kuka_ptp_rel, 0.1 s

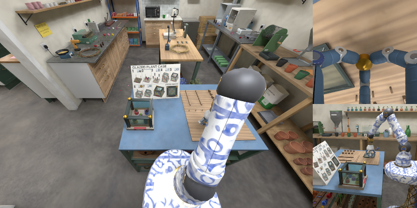R joints 15 25 -18 118 12 39 -80, 400 -200 952, -1 1 -100, 78 63 0, 19, tips 0 -18 131, 15 8 132, -15 9 132. Torso joints 583. Base. Head 0 49. Camera 18 151 1604, 66 0 -75, 0 -100 0

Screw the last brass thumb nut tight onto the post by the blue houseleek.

PTP_REL {A1 -1.57, A2 -1.03, A3 1.77, A4 -0.20, A5 -0.97, A6 1.16, A7 -1.27}
GRIP(4.4)
